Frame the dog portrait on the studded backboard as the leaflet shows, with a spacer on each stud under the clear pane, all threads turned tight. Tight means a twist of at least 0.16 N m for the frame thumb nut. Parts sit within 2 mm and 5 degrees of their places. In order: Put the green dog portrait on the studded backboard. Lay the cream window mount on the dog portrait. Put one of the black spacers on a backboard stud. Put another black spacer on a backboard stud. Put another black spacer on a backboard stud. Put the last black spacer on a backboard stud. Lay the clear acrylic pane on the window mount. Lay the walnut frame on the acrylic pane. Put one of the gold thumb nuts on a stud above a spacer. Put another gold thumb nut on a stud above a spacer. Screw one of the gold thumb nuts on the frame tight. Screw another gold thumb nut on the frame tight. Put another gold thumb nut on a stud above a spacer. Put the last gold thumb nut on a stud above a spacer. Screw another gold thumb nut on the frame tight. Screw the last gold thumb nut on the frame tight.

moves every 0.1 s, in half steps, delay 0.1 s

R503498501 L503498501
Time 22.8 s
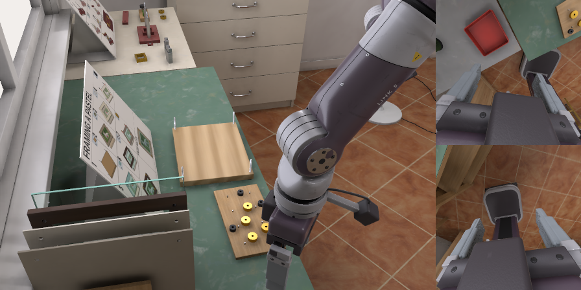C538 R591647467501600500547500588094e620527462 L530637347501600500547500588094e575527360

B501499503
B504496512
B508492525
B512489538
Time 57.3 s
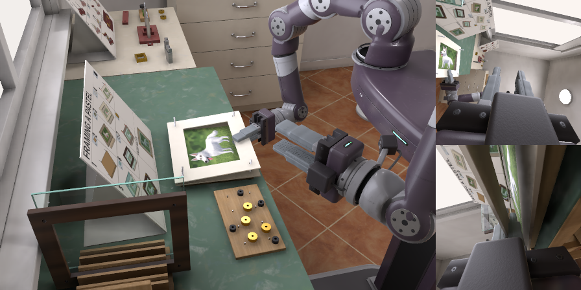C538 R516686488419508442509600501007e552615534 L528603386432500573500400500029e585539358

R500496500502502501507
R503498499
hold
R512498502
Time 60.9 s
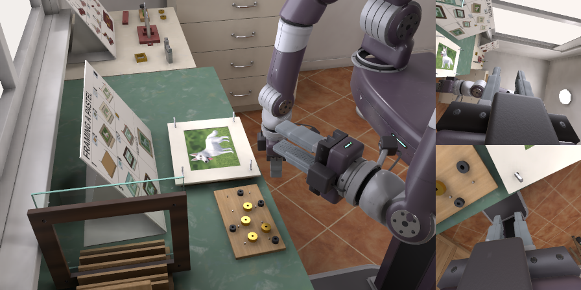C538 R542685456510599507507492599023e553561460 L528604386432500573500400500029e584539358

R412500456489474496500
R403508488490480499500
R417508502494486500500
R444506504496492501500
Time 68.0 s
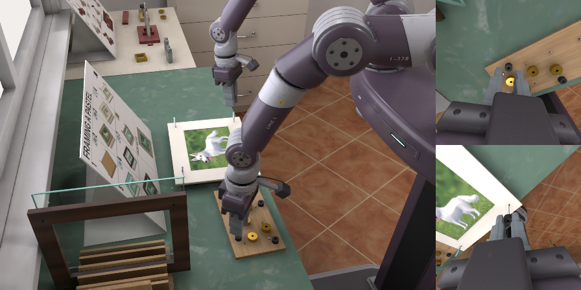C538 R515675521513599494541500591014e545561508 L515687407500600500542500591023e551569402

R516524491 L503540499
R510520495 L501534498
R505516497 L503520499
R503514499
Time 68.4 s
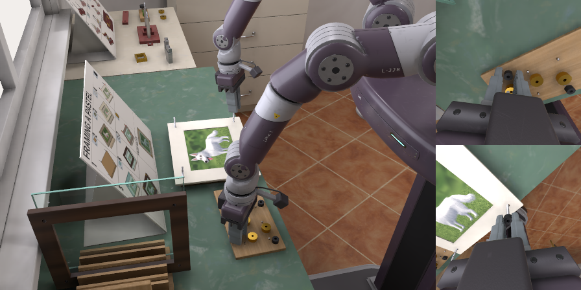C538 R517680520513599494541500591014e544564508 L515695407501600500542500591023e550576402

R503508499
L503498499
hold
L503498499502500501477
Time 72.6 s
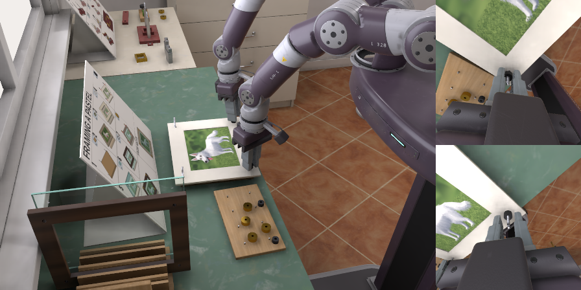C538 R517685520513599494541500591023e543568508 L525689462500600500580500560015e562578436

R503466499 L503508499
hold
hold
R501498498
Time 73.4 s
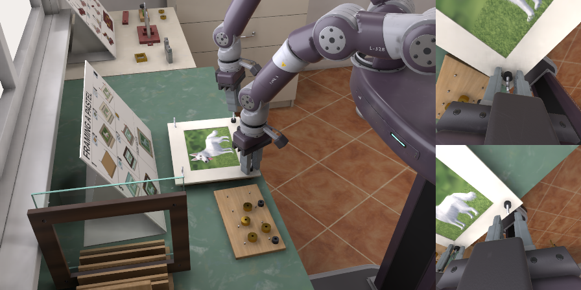C538 R517678519513599494541500591023e545562507 L525691462500600500580500560025e561580436

R503496497500498500500 L503494497
R503494480500486500500 L503474497
R503490459500472500500 L501450496
R505488436500456500500 L499432483500502500500
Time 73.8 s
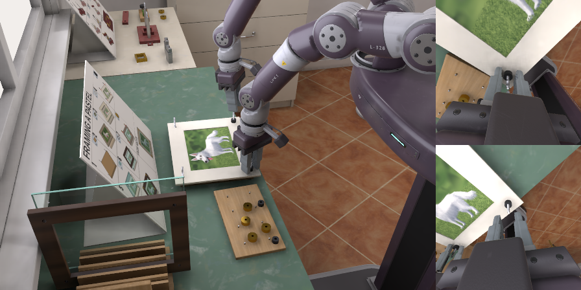C538 R517677518513599495537500593023e545562506 L525689462500600500580500560024e562578435

R506488420500442500500 L498428463501506498500
R507488411498436499500 L493438434499512497500
R508490412499436497500 L488452410499518497500
R508494412498436499500 L488458399499520497500
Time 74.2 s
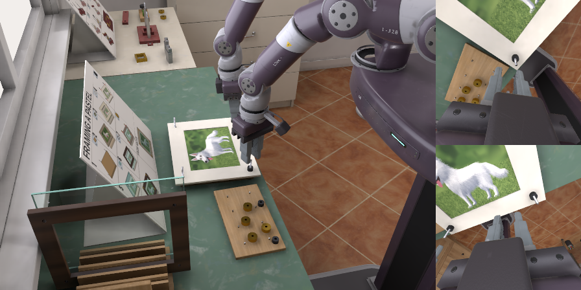C538 R518675503514599500500500600023e544558495 L524676455501600500583499556024e562566430

R509494410498436499500 L489458395499520497500
R511494411496436499500 L491458396499518497500
R513496411496436499500 L493458396499518497500
R513498411496436501500 L495458395498520499500
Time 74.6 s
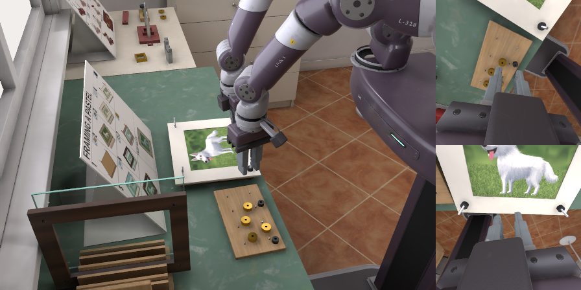C538 R519674487514599505460501592023e545556482 L522668437502600500589498546024e561556417

R513498411497436501500 L497458396498520499500
R515498412497434501500 L498458394498518499500
R517500413498434499500 L498458394498518499500
R518504415496436499500 L500458394500520500500
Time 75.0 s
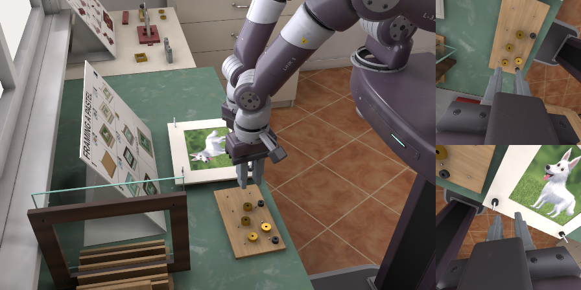C538 R521674469511599510423502564023e547555469 L520660416503600500594497534024e562547404

R517506417496436499500 L501458397499520502500
R517510417497436501500 L502458395497518501500
R519512418497436501500 L505458396497518501500
R521514418497436501500 L505458398499518502500
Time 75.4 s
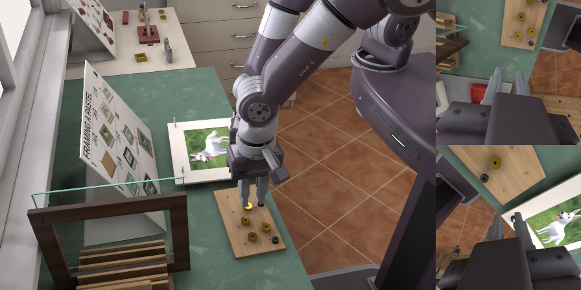C538 R525676450505599513401503516023e550556456 L520650392502600500598498519024e566541391

R521516418497436501500 L507460403499518502500
R521520418497436501500 L508468420497514501500
R521520418497436501500 L504476444497510501500
R520520422497436501500 L503486472
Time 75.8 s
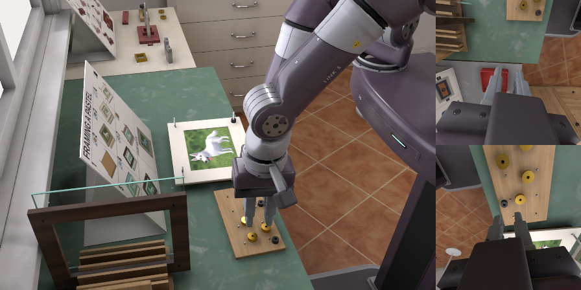C538 R529679433498599513405502470023e555560445 L521642372500600501600499507024e571536381

R520520420497434501500
R522518423499436502500 L502498501
R523516425499438504500
R518512439497450503500
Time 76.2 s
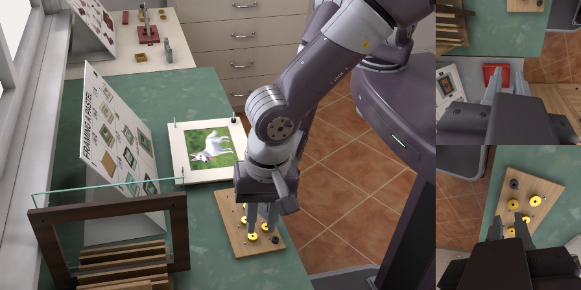C538 R534684416492599511429502430023e560565435 L521641369500600500600500505024e571536380

R517510457497464501500
R508504477497482501500
hold
hold
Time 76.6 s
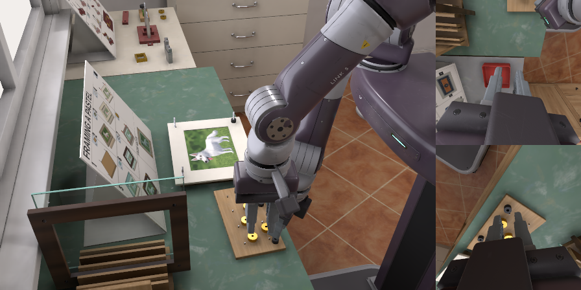C538 R537686406488599508450501413023e563568429 L521641368500600500600500505024e571536380

R501500504500500500500
hold
hold
R502498501
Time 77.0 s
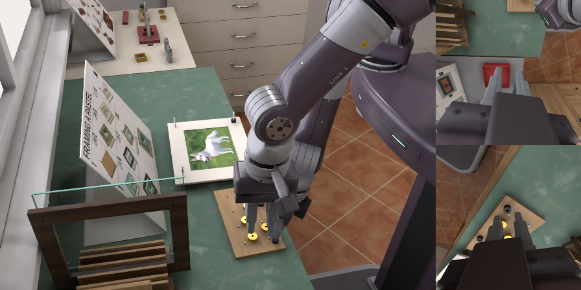C538 R536686406488599507451500413023e563568429 L521641369500600500600500505024e571536380

R501498503
L503498505
hold
hold
L501498503
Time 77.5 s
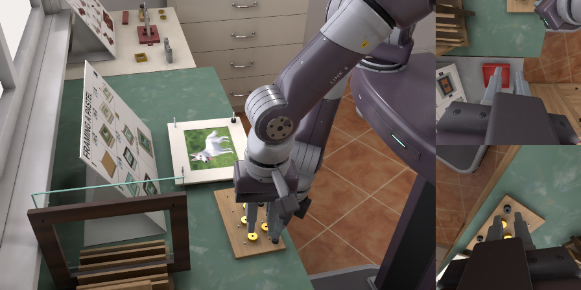C538 R536686406488599507451500413023e563568429 L521641369500600500600500505024e571536380

hold
R501508503
R501526504
R503538505500502500500
R501538503e498538499 Le498500499
R502528501
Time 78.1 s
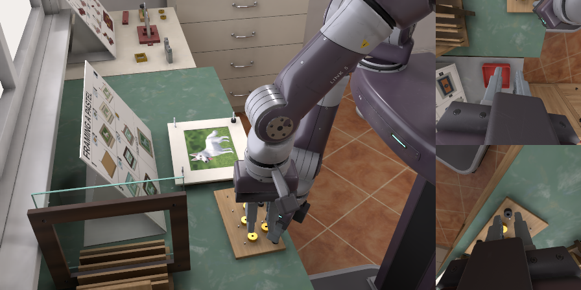C538 R536691407488599507450501413023e562572429 L521641369500600500600500505024e571536380

hold
R501500503497500501477
hold
R501498503500500500500
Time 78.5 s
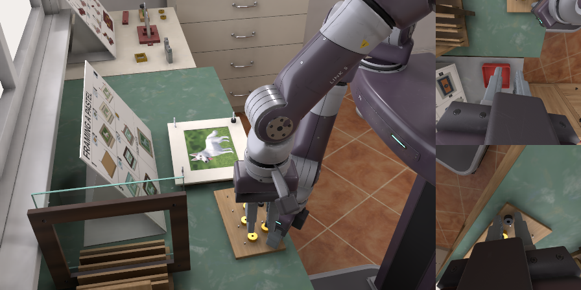C538 R536695407488599507450500413015e562576429 L521641369501600500600499505024e571536380

hold
R499486502
R497466508
R481454525501506498500
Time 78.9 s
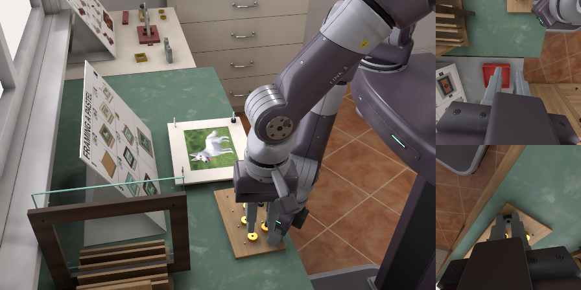C538 R536694407488599507450500413015e562575429 L521641369501600500600499505024e571536380

R457456553503514497500
R437464574503520497500
R430470584503520499500
R428472588503520499500 L502506513496506501500
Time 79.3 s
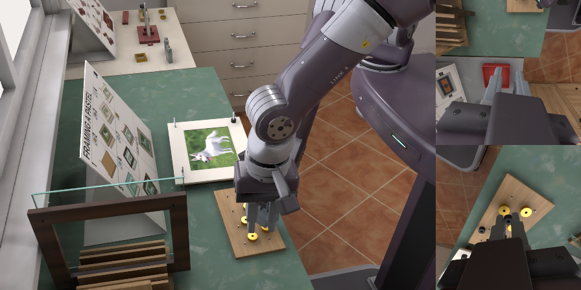C538 R530686414490599508445501417015e557567436 L521641369500600500600500505024e571536380

R430470590503522499500 L502518530491514503500
R431470591503522499500 L503532554484522503500
R433472593503522499500 L505546573480530504500
R433476593503522499500 L505556586479538506500
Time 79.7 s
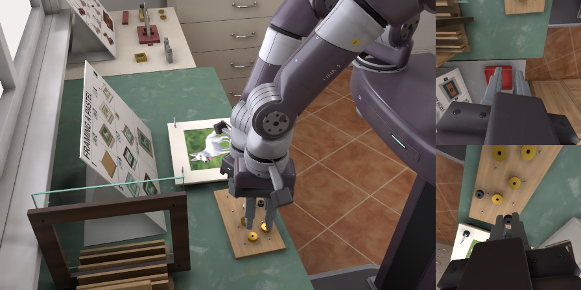C538 R514679434494599511431503427015e548563448 L521645374499600494600501496024e570537384

R436482597503522499500 L505560590480542508500
R438486597502520501500 L507558591480542508500
R439490600503520503500 L512558590483542507500
R443494601503520503500 L512558590485542508500
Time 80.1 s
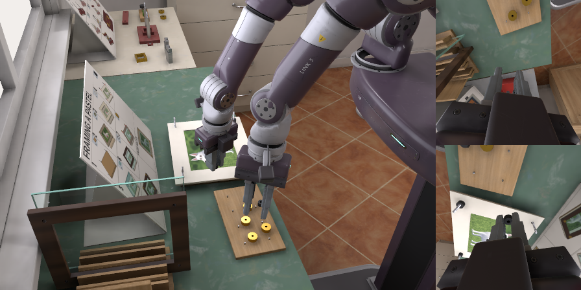C538 R500676453497599512421505439015e540562460 L522657393491598480595502468024e567543399

R447498602501518503500 L514558591485544508500
R448498605501518503500 L516558592487546508500
R450498605501518503500 L516558590487546508500
R452498606501518503500 L519558587488544511500
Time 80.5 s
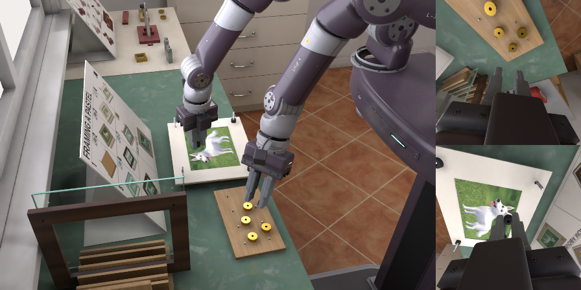C538 R488675474498599512413504450015e534565473 L524670412479594473580501440024e568554414

R454496605501518504500 L522560585490544511500
R456496606503518505500 L520552572492540510500
R456498606503518505500 L518540554495532509500
R462498593501516504500 L510524533497520508500
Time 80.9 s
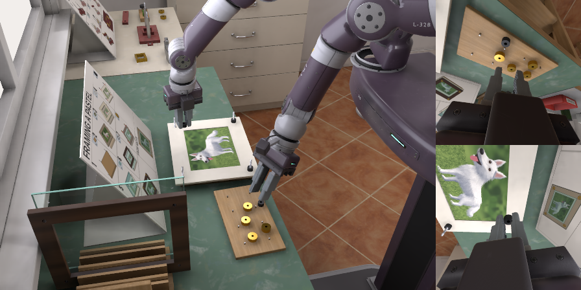C538 R478675496498599512408503462015e530570486 L528682429464590474557499418024e573567427

R472498571501512504500 L504508514
R485498544503508505500 L502500501
R494498517
R499496502
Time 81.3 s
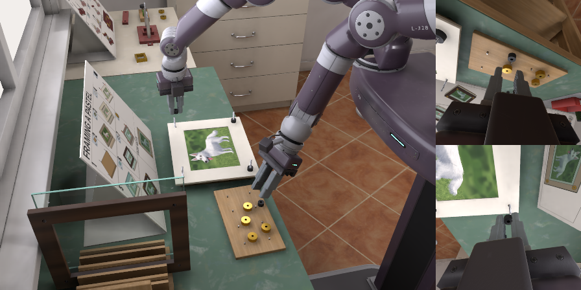C538 R472675512496599513404500470015e528575495 L529685434459588477550500413024e575571429

R501496498500500500500
R503498499
hold
hold
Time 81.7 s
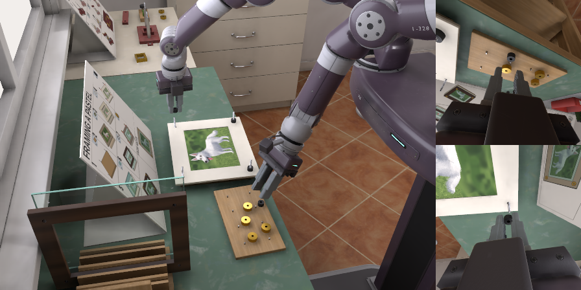C538 R472675512496599513404500471015e528575495 L529685434459588477550500413024e575571429

hold
R503496497 L502498494
hold
R501498496
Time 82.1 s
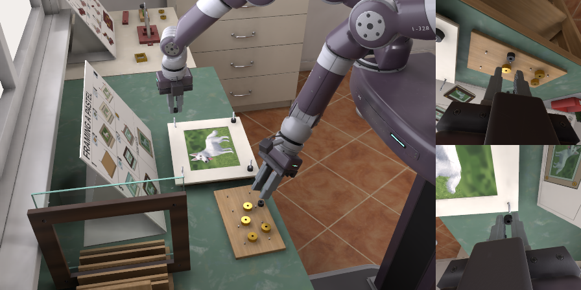C538 R472675512496599513404500471015e528575495 L529685433459588477550500413024e575571429

hold
hold
R499508502 L501516498
R496518505 L499534496
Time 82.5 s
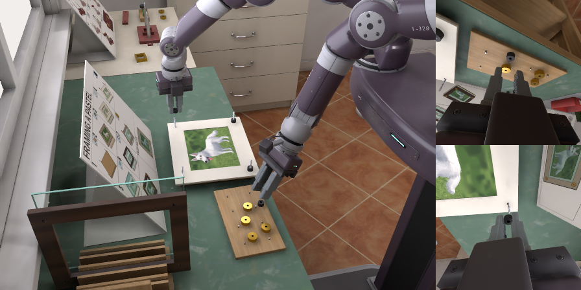C538 R472675512496599513404500471015e528575495 L529685433459588477550500413024e575571429

R498522506 L499540496
R499518502 L500534500
R502514501 L504520499
R503514499 L504506499
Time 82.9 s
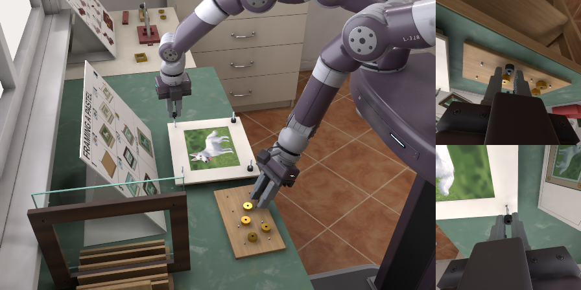C538 R471680513496599513404500471015e527580496 L528693433459588476550500413024e574578430

hold
hold
R503498499
L503498499500500500476
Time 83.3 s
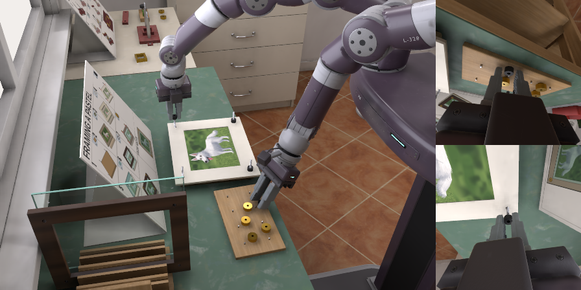C538 R471682513496599513404500471015e527581496 L529694433459588477550500413024e574579430

hold
hold
hold
L501486498
L498464499
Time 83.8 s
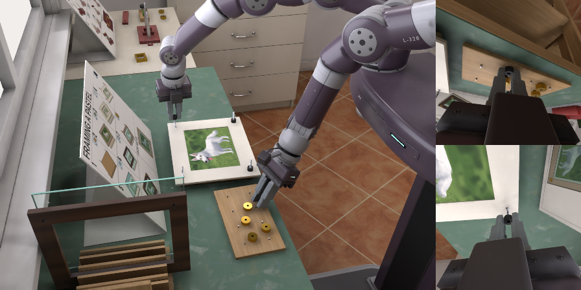C538 R471682513496599513404500471015e527581496 L529694433459588477550500413014e574578430

L477452507498508499500
L440458520499518497500
L412462530499526496500
L401458530499530496500
